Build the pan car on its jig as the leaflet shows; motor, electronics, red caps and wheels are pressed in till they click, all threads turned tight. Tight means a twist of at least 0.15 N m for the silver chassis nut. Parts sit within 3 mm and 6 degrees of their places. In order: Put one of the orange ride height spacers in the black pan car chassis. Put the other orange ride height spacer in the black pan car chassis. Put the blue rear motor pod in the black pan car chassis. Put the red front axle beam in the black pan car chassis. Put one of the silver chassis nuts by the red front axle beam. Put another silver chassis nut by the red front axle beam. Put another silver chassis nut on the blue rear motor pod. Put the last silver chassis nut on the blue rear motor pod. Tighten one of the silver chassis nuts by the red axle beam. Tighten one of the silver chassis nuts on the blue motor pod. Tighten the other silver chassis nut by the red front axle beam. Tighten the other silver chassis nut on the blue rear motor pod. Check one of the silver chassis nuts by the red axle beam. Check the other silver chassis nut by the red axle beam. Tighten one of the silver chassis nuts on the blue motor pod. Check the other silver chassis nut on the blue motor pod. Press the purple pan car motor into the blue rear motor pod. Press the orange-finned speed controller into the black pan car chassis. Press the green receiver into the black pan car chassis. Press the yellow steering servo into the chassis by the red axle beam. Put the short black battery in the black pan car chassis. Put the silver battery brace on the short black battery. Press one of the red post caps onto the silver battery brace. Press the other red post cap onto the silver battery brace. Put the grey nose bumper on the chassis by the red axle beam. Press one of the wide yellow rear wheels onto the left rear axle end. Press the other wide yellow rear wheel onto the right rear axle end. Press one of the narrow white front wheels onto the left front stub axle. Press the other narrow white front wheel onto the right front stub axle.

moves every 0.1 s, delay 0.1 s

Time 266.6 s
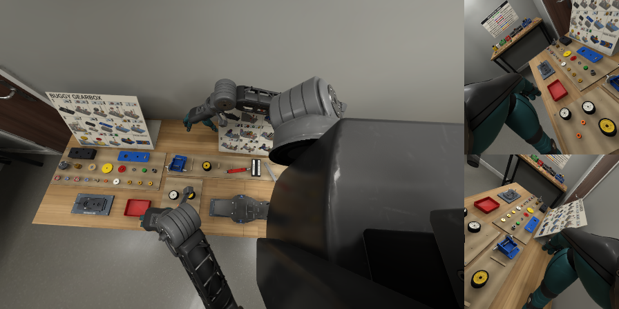C568 R468652343500600501400500506096t515488623i521606624m504606625r487607622e581619336 L444650256500600499600500493096t515512623i521394624m504394625r487393622e502642180 E413569

hold
R500497500 L500497500
R500491500e500491500 L500491500e500491500
R500484500e500482500 L500484500e500483499
R500482500e500479499 L500482500e501480499
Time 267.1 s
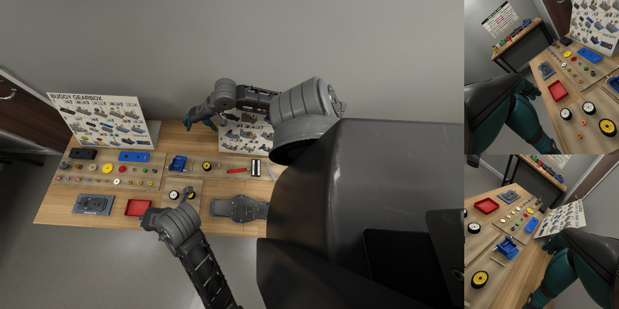C568 R468651343500600501400500506096t515488623i521606624m504606625r487607622e581619336 L444650256500600499600500493096t515512623i521394624m504394625r487393622e502642181 E413569

R500488500e500486499 L500488500e501486500
R500494500
R500499500 L500499500
hold
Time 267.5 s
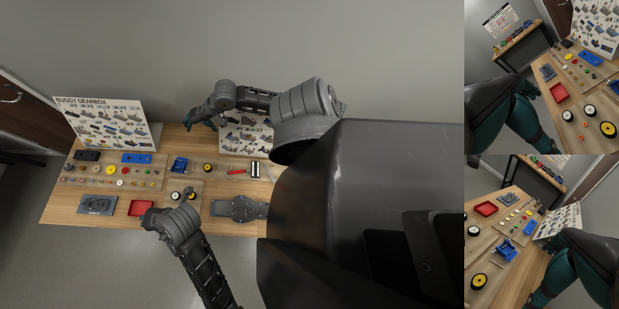C569 R468653338500600501400500505096t515488623i521606624m504606625r487607622e581620333 L445652251500600499600500494096t515512623i521394624m504394625r487393622e504643176 E413569

hold
hold
L513503493
L528508486500501500500
L541513479500502500500
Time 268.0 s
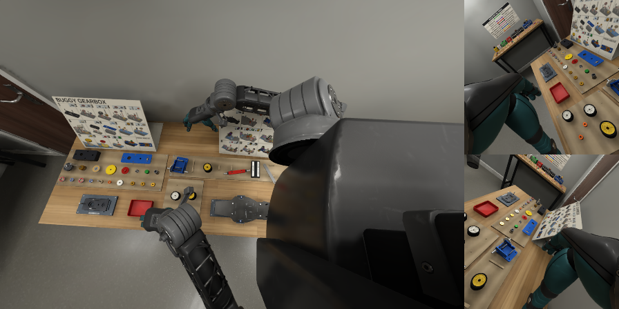C569 R468655337500600501400500506096t515488623i521606624m504606625r487607622e582622331 L447654249500600499600500494096t515512623i521394624m504394625r487393622e505646174 E413569

L548514476500502500500
L553515474500502500500e534500458
L555516473500502500500e534495455
L554517473500502500500e534491454
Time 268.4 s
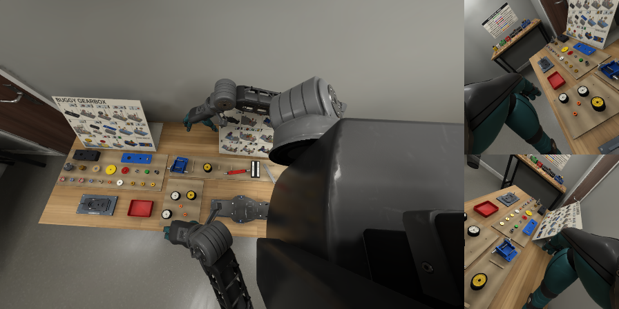C569 R468655337500600501400500506096t515488623i521606624m504606625r487607622e582622331 L466659240500600500600500491096t515512623i521394624m504394625r487393622e518647159 E413569

L555517473500502499500e533487454
L555517473500502499500e531482455
L555516473499502500500e529478455
L555516473499502500500e526474457
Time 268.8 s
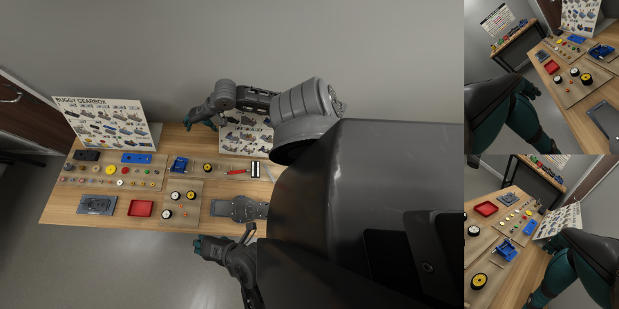C569 R468655337500600501400500506096t515488623i521606624m504606625r487607622e582622331 L489666228500600500599500488096t515512623i521394624m504394625r487393622e532642139 E413569

L555516473500502500500e522471459
L555517473500502499500e519470462
L555517473500502499500e516470466
L555517473500502500500e513471471
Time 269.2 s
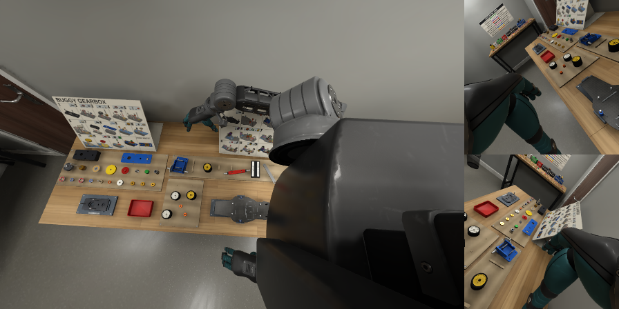C569 R468655337500600501400500506096t515488623i521606624m504606625r487607622e582622331 L513673217500600500599500485096t515512623i521394624m504394625r487393622e542630122 E413569

L555517473500502500500e510473476
L553516474500502500500
L548514476500502500500
L538511481
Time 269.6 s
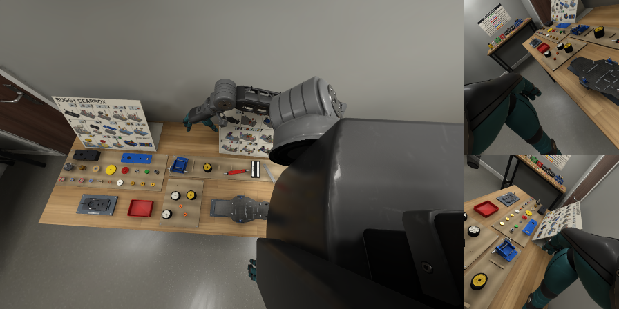C569 R468655337500600501400500506096t515488623i521606624m504606625r487607622e582622331 L533679206500600500598500482096t515512623i521394624m504394625r487393622e547619111 E413569

L527508487500501499500
L514505494
hold
L500500500
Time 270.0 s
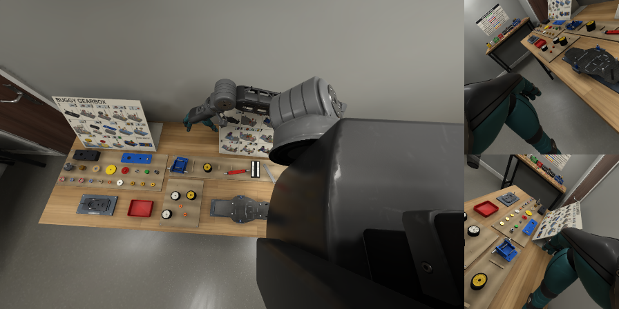C569 R468655337500600501400500506096t515488623i521606624m504606625r487607622e582622331 L548683199500600500598500480096t515512623i521394624m504394625r487393622e549614108 E413569

hold
hold
R500501499
R500504497500500499500
R501508494500501498500e499499502
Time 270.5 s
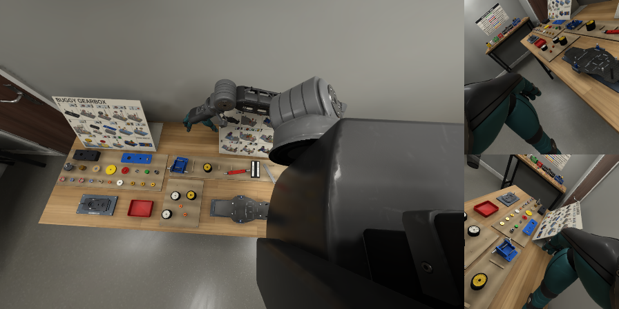C569 R468655337500600501400500506096t515488623i521606624m504606625r487607622e582622331 L548683199500600500598500480096t515512623i521394624m504394625r487393622e549614108 E413569

R501511491501501497500e499498504
R502515488501501496500e498498505
R503519485501501495500e498499505
R505523482501502494500e498499505
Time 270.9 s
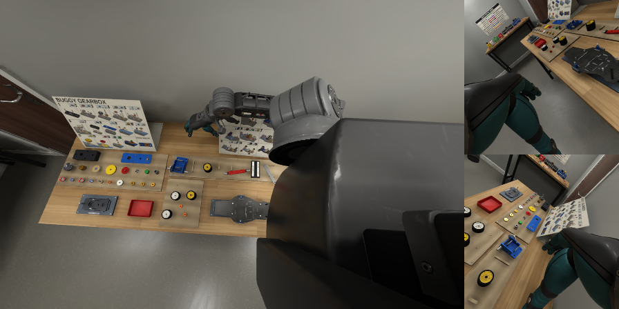C569 R469661333505600502400505507096t515488623i521606624m504606625r487607622e581622332 L548683199500600500598500480096t515512623i521394624m504394625r487393622e549614108 E413569

R507525478502502494500e497498506
R509526475503502494500e497497507
R512527473503501495500e498496508
R515528471503501495500e498496508
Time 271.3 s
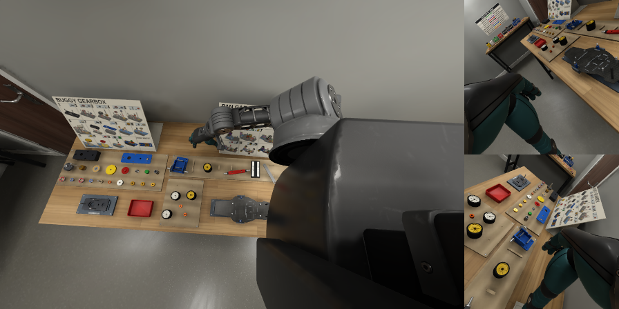C569 R472670325513599505401513510096t515488623i521606624m504606625r487607622e580621335 L548683199500600500598500480096t515512623i521394624m504394625r487393622e549614108 E413569

R518528469504501495500e497497508
R521526467505500496500e497496509
R525525466505499498500e497494509
R529523466504499499500e498493510
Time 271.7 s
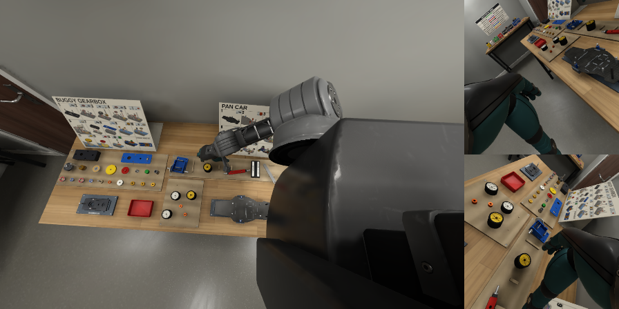C569 R481683310520597512402519511096t515488623i521606624m504606625r487607622e579620338 L548683199500600500598500480096t515512623i521394624m504394625r487393622e549614108 E413569

R531520466504499500500e498494510
R534516466503498501500e498493510
R536512466502497502500e498492510
R538508467501496503500e498492510
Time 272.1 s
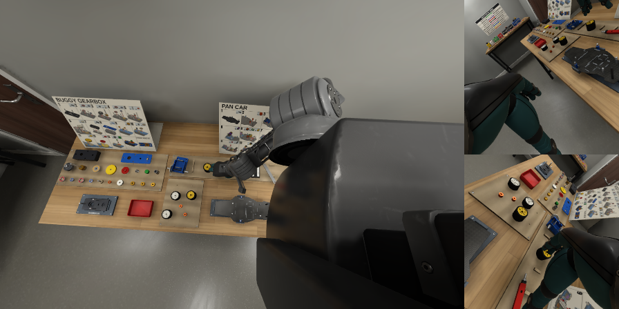C569 R495691296519597518402517510096t515488623i521606624m504606625r487607622e578617342 L548683199500600500598500480096t515512623i521394624m504394625r487393622e549614108 E413569

R540505467499496504500e498492510
R541501469498496505500e499491510
R541498471497496505500e499491509
R540495473496496504500e498491509
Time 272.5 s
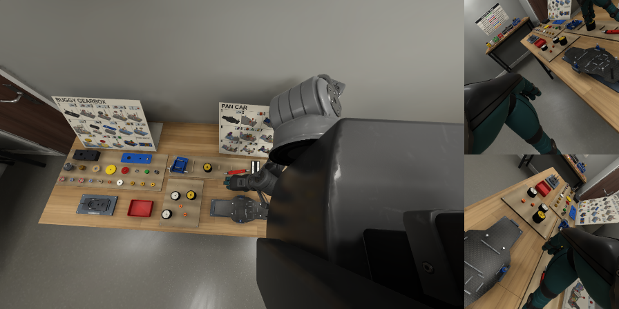C569 R510693284512598518401512504096t515488623i521606624m504606625r487607622e577613346 L548683199500600500598500480096t515512623i521394624m504394625r487393622e549614108 E413569

R538492475495496504500e498491508
R536489477494496504500e498492508
R534488480493497504500e498492508
R530488483494497503500e498493507
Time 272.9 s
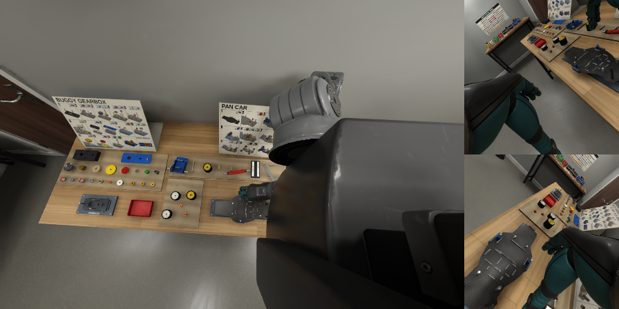C569 R526688275505599512400505497096t515488623i521606624m504606625r487607622e576608351 L548681200500600500598500481096t515512623i521394624m504394625r487393622e549612109 E413569

R527488486494497502500e498493506
R522490488495498501500e499495505
R518491491496499501500e499497504
R513493493497499501500
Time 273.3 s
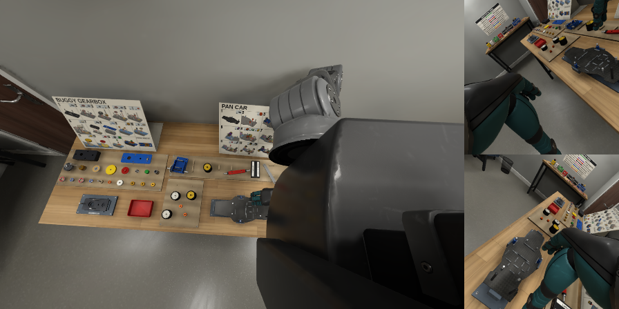C569 R539685266501600503400501493096t515488623i521606624m504606625r487607622e576607352 L548683199500600500598500480096t515512623i521394624m504394625r487393622e549614108 E413569

R508496496498499501500
hold
hold
hold
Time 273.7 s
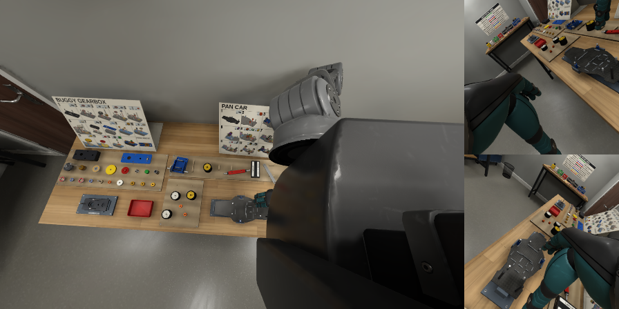C569 R542683264500600500400500492096t515488623i521606624m504606625r487607622e576606352 L548683199500600500598500480096t515512623i521394624m504394625r487393622e549614108 E413569

R500499500
B501500496
R500500500 B502500489
B503500482
B504500475
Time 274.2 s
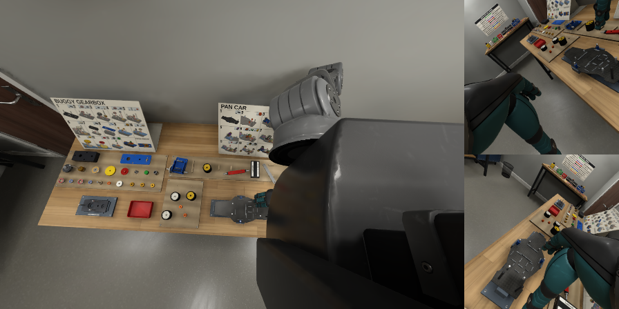C569 R542683264500600500400500493096t515488623i521606624m504606625r487607622e577606352 L548683199500600500598500480096t515512623i521394624m504394625r487393622e548614108 E413569

B505500468
B506500462
B507501456
B508501450
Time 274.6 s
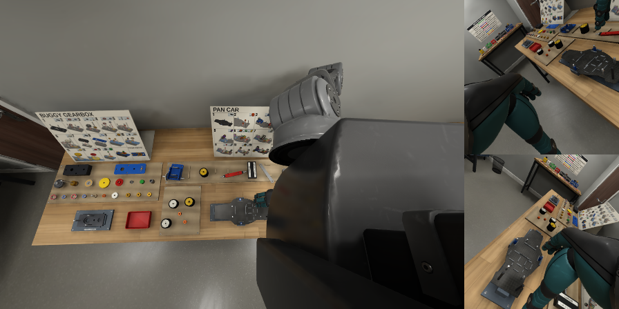C570 R543683264500600500400500494096t515488623i521606624m504606625r487607622e578606351 L548683198500600500598500479096t515512623i521394624m504394625r487393622e547614107 E413569

B510501444
B511502439
B512503434
B513503430
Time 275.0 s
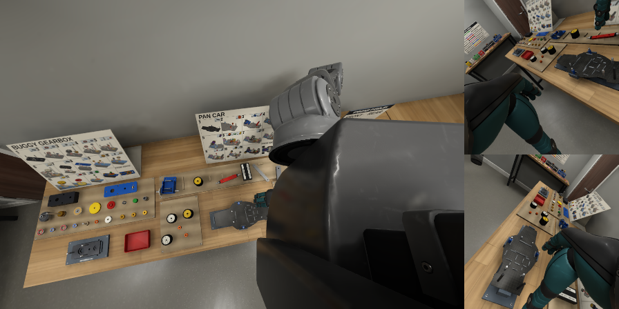C569 R541678267500600501400500494096t515488623i521606624m504606625r487607622e577602354 L546678202500600500598500478096t515512623i521394624m504394625r487393622e544610110 E413569

B514504426
B514506422
B515507419
B516508417
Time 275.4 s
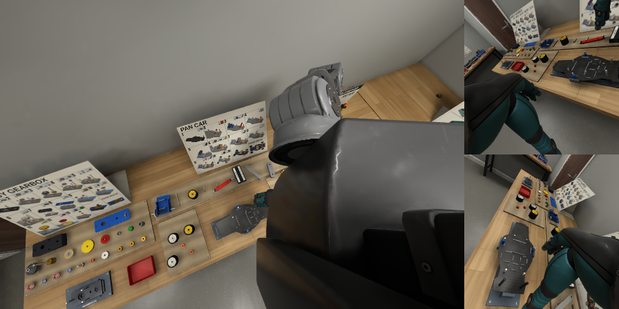C570 R548684266500600500400500494096t515488623i521606624m504606625r487607622e584607353 L553684200500600500598500478096t515512623i521394624m504394625r487393622e552615109 E413569

B516509415
B515510414
B514512413
B514513413
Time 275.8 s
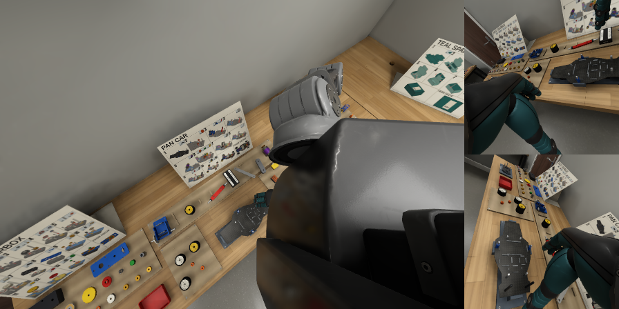C569 R544681264500600500400500495096t515488623i521606624m504606625r487607622e581605350 L548681198500600500597500477096t515512623i521394624m504394625r487393622e546613107 E413569

B514513413
B512514414
B510514415
B510514418
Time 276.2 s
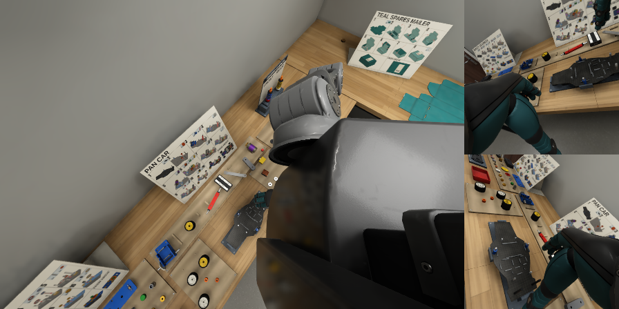C569 R543683261500600501400500495096t515488623i521606624m504606625r487607622e580607347 L547683195500600500597500477096t515512623i521394624m504394625r487393622e545615104 E413569

B509514420
B507514423
B505513427
B504513432
